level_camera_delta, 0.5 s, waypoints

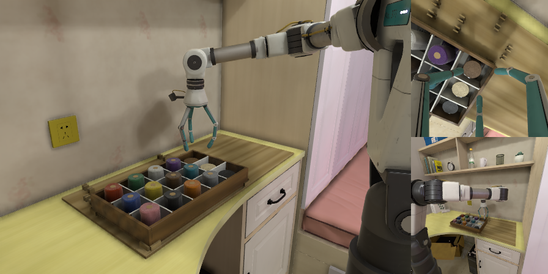R -34 386 1005, 0 100 0, 64 0 77, 80, tips 0 -48 199, 39 23 199, -40 23 200. Base. Camera 494, 0 34 94, 100 0 0

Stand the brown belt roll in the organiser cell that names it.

R514402488500500500510t500497500i505503500m495503500 B500500500
